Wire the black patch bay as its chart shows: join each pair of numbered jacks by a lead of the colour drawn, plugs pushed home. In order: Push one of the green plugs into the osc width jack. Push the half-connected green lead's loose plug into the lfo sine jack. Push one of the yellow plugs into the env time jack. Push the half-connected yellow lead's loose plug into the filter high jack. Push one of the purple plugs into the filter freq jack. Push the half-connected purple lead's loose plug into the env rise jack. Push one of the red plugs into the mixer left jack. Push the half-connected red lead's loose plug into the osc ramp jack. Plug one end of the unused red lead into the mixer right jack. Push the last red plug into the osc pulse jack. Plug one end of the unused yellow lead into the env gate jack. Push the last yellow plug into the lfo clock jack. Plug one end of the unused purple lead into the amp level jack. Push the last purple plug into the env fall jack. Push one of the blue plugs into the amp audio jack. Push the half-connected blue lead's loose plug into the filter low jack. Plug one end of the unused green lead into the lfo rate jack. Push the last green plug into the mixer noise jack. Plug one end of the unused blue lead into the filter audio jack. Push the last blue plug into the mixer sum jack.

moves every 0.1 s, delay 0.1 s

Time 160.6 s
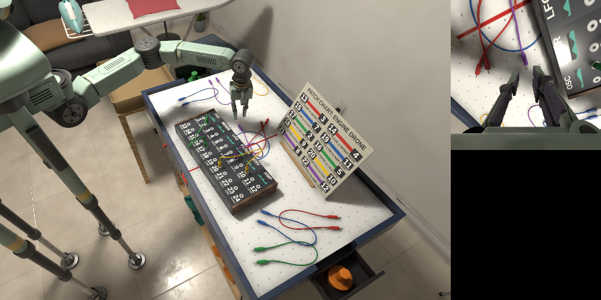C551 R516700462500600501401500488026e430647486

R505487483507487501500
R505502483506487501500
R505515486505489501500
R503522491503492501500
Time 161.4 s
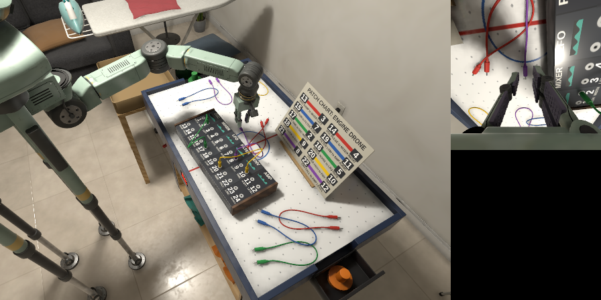C551 R519703454494599513407499464026e438645478

hold
R500500500500499500500
R500500500
hold
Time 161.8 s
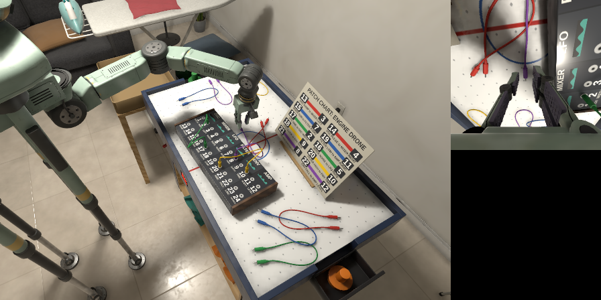C551 R519705454495599513407500463026e438646478

R500501500
R500506501
R500513502500499499500
R499520503
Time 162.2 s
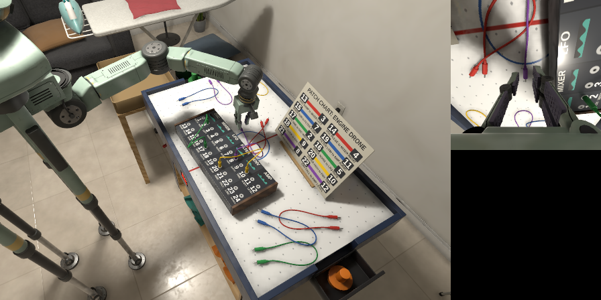C551 R519706454494599513407500463026e438646478

R499523503
R499520503501499500500
R500513502
R500506501
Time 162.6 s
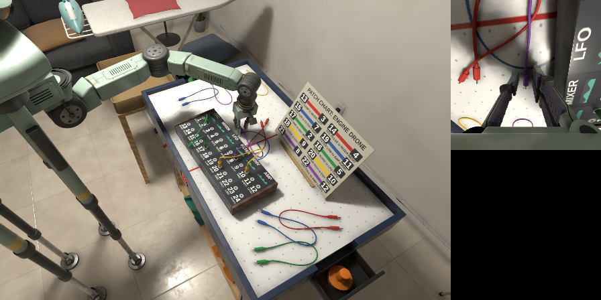C551 R519714455495599513408500462026e437650479

hold
hold
R500500500500500500481
hold
hold
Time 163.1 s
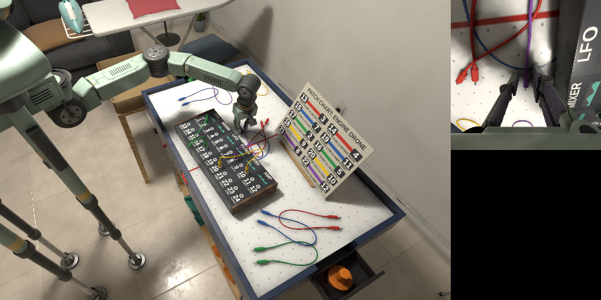C551 R519715455495599513408501462026e437651479

hold
hold
hold
hold
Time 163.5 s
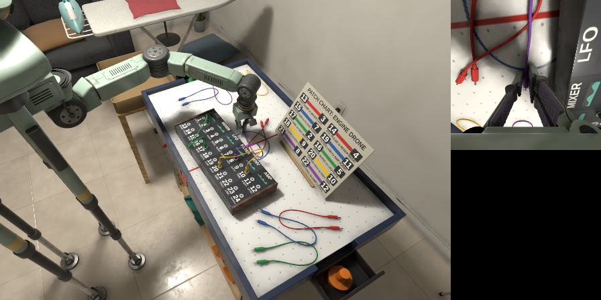C551 R519715455495599513408501462011e437651479

hold
R500500500500500500504
hold
hold
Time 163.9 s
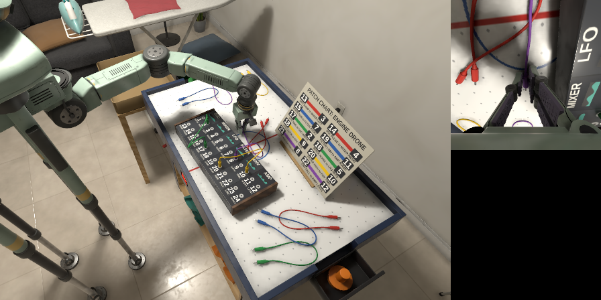C551 R519715455495599513408501462011e437651479

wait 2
R500492500
R500483500500499499500
R500468499500497497500e495488504
R499457499500494494500
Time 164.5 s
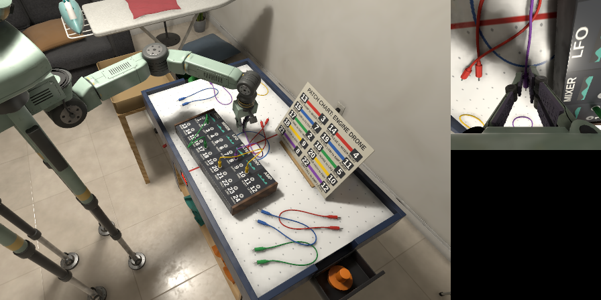C551 R519711455496599513408501461011e437649479

R499443500500489489500
R499435501499484485500
R499429500498479481500
R498431500496477479500
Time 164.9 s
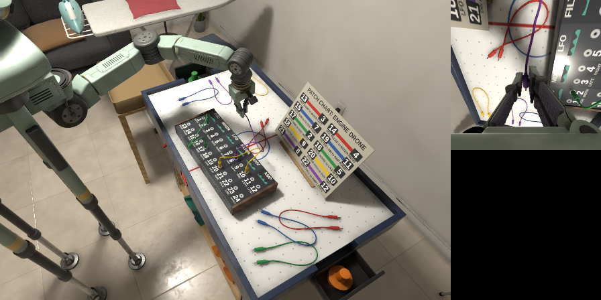C551 R518687455511598513418517445011e431640484

R498437496495477478500
R497445491493477480500e480481510
R495460478493478484500e489488504
R493473466492479487500e498489497
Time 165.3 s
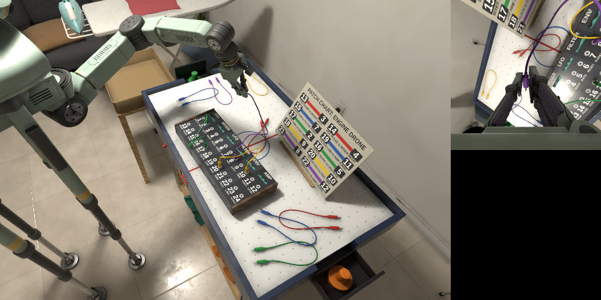C551 R517662453535593514449531420011e421628489

R491486452491478490500
R488494442490477492500
R487499434490477493500
R487500433489477493500
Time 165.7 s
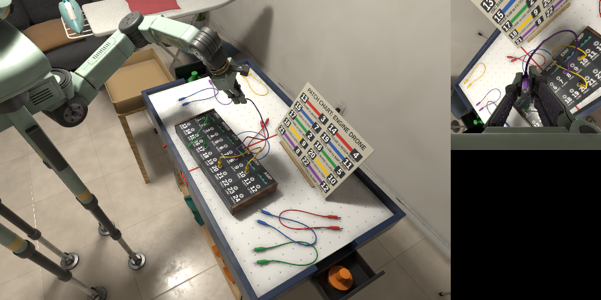C551 R513656432544589515481526405011e423624485

R487502435489477493500
R487504436488477493500
R489512444490480493500e523500471
R492522455491484494500
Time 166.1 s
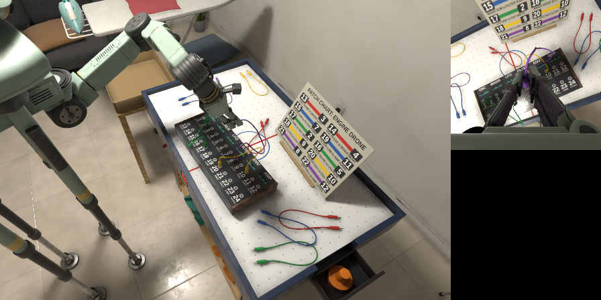C551 R508657405548586517514511402011e432619473

R496538470493488494500
R500550482495492495500
R502558493498495496500
R503559500499497497500
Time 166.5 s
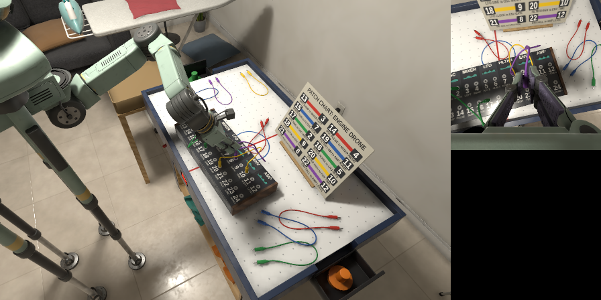C551 R507674393552584518530502405011e440624466

R503551502499499497500
R503540501
R502526501
R501514500500500500500
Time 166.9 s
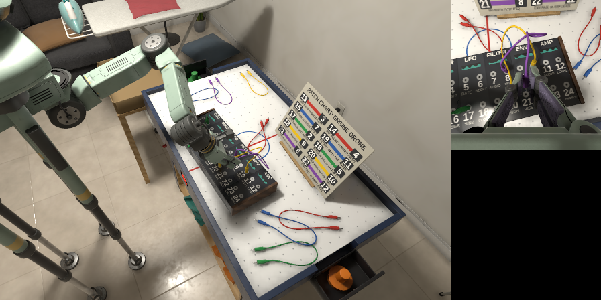C551 R508694394554582518532500405011e443633467

R500506500
hold
hold
hold
R500503501500499500500
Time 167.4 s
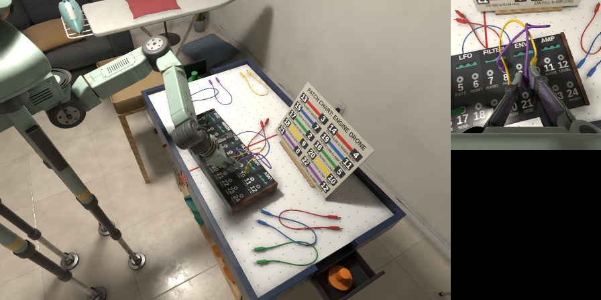C551 R508696394554582518532500405011e443635467

R499506501
R494506499
R490502497
R492502497
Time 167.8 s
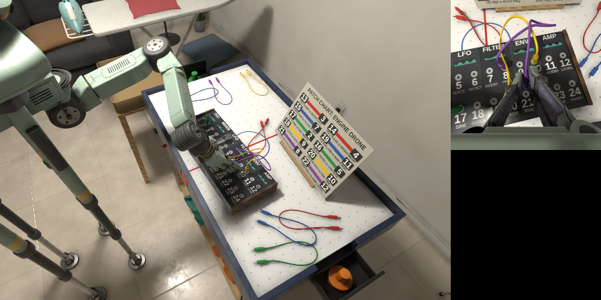C551 R506698394554582519533500406011e443636467

R497504498
R497506498
R496505498499500501500
R494505498499500503500
